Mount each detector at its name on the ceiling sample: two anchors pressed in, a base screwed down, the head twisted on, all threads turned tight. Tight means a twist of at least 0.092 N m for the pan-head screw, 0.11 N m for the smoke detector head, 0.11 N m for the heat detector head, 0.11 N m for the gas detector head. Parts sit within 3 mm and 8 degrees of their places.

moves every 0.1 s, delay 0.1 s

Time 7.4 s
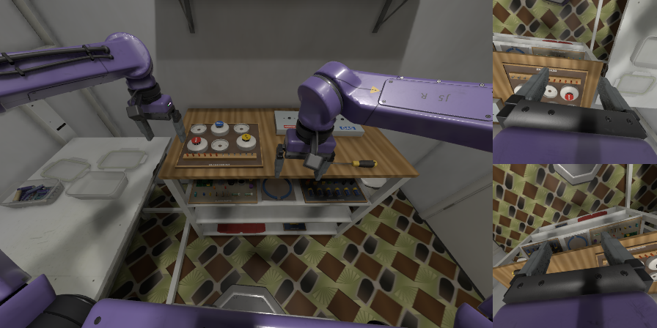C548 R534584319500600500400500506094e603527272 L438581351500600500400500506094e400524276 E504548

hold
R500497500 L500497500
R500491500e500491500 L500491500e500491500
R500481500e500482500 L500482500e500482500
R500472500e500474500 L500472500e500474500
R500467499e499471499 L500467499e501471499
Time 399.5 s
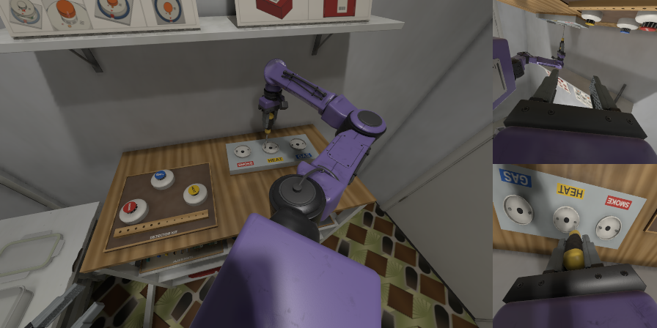C549 R525610406500600500411500454030e575567341 L416611255545506589411500545060e415579131 E438549

R498502500499566500500
R498502500499566500500
R498502501499566500500
R498502501500567500500
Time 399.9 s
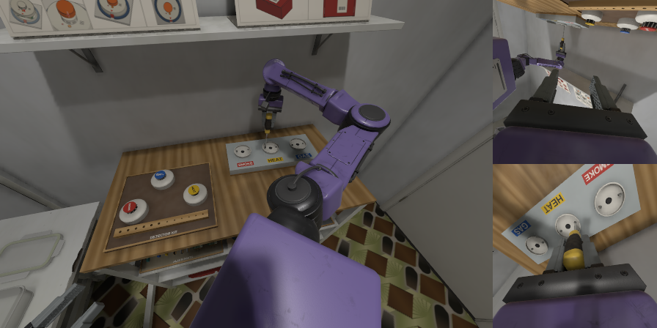C549 R524610406500600500404500527030e575562340 L416611255545506589411500545060e415579131 E438549

R498502501500567500500
R498501501500562500500
R499500501
R500498501499511500500
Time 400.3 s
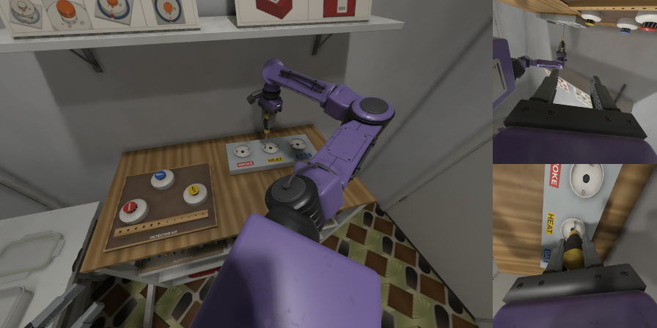C549 R523610407500600501447500585030e574558340 L416611255545506589411500545060e415579131 E438549

R501498500499477500500
R501498499500452500500
R502499498500437500500e504516500
R502499498500431500500
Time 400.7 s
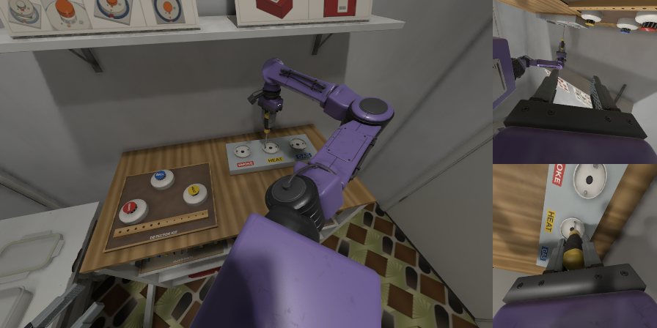C549 R523609406500600500428500569030e574558340 L416611255545506589411501545060e415579130 E438549

R502499499500430500500
R501499500500429500500
R502500500500430500500
R502500500500430500500
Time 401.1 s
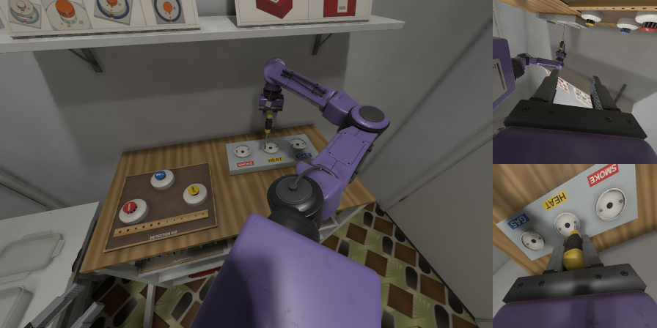C549 R524609406500600500400500495030e575563340 L416611255545506589411500545060e415579131 E438549

R502500500500430500500
R502499501500429500500
R501500502500429500500
R501500502500430500500
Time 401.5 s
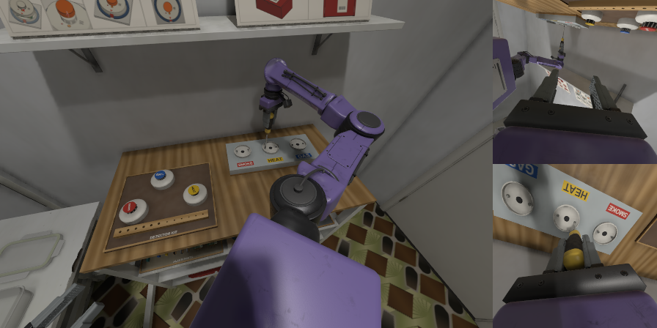C549 R525609406500600500435500424030e575567341 L416611255545506589411500545060e415579131 E438549

R501500502501430500500
R501500502501430500500
R500499502500430500500
R499499502500430500500
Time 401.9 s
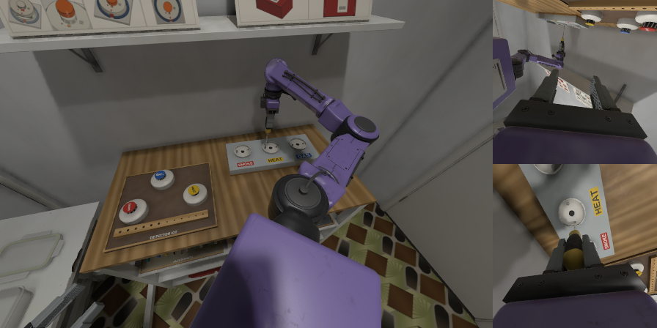C549 R525609407500600500510500401030e575571341 L416611255545506589411500545060e415579131 E438549

R498499502500430500500
R498500501501429500500
R498500501501429500500
R498500500500429500500
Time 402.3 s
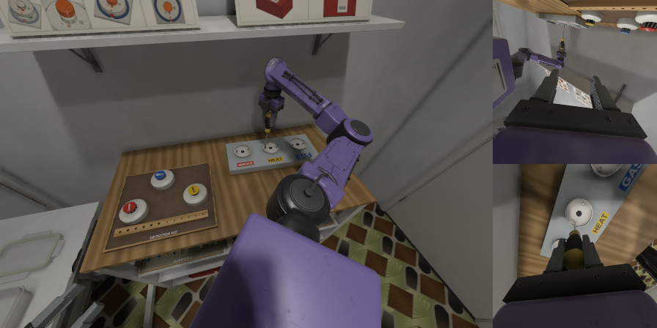C549 R525609408500600500579500439030e573575342 L416611255545506589411501545060e415579130 E438549

R498499500500430500500
R498499500500430500500
R498500500500430500500
R498500499500433500500
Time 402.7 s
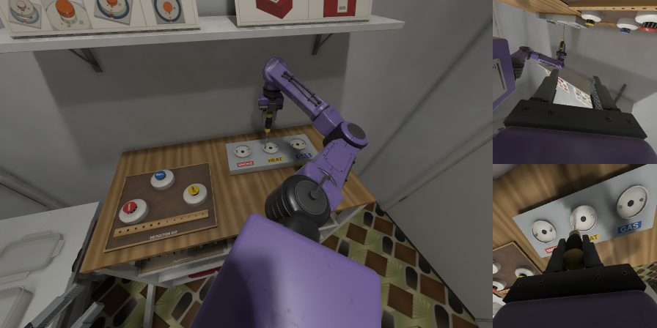C549 R524609408500600500599500516030e572578343 L416611255545506589411500545060e415579131 E438549

R498502499500452500500e497510501
R499503499500478500500
R500503500500514500500
R501503500500542500500
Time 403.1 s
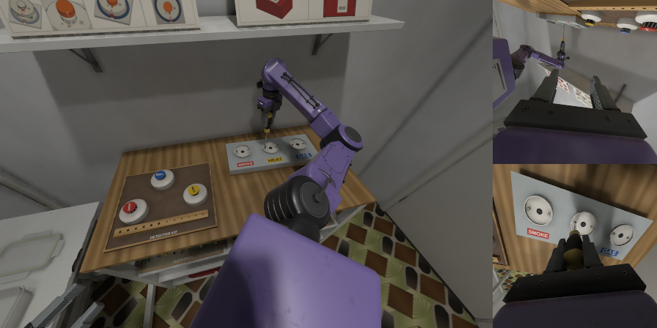C549 R523610408500600500579500562030e571581344 L416611255545506589411500545060e415579131 E438549

R502502501500561500500
R502502501499564500500
R502502501499548500500
hold
